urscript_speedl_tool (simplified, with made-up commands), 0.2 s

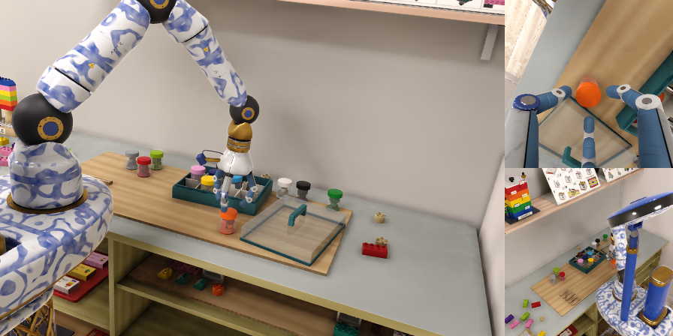R -11 528 1099, -7 100 -2, 28 3 96, 59, tips 0 -37 147, 33 19 147, -32 19 147. Base. Camera 625, 3 36 93, 100 -10 0

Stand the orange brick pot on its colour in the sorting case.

speedl(in_tool([-0.011, 0.002, 0.091, 0.00, 0.00, 0.00]), a=5)
rq_move(150)
set_thumb([0.000, 0.000, 0.000])
set_index([0.000, 0.000, 0.000])
set_middle([0.000, 0.000, 0.000])
set_base([0.000, 0.000, 0.00])
